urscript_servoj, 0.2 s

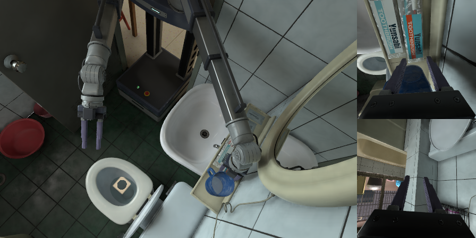R joints -33 150 167 0 -33 0, 820 329 1087, 70 46 -54, -54 84 1, 35. L joints 49 169 212 -2 -80 -48, 585 795 982, 9 15 -98, -2 99 15, 51. Torso joints 728. Camera 836 606 1798, -37 -13 -92, -58 81 12
servoj([-0.5735, 0.150, 0.167, 0.0026, -0.5744, 0.0044]) # right
rq_move(144) # right
servoj([0.8532, 0.169, 0.212, -0.0317, -1.3974, -0.8331]) # left
rq_move(91) # left
set_torso([0.728])

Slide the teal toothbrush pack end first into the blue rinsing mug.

servoj([-0.5735, 0.150, 0.167, 0.0027, -0.5721, 0.0043]) # right
set_torso([0.722])
